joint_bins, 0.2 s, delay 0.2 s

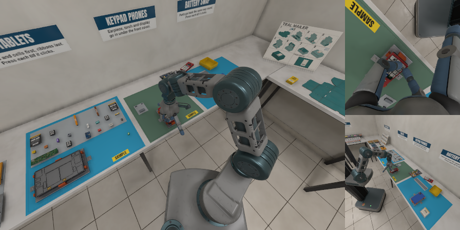R joints 37 -90 29 95 0 55 -77, 444 232 54, 0 0 -100, -64 77 0, 7, tips 0 -13 157, 124 0 139, 0 13 158, -124 0 138. Torso joints 577. Base. Camera 13 171 689, 59 6 -81, 11 -99 0

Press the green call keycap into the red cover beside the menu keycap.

125 129 126 126 128 133 124 22 128 126 128 128 128 128 128 131 128 128 128 128 128 128 128 128
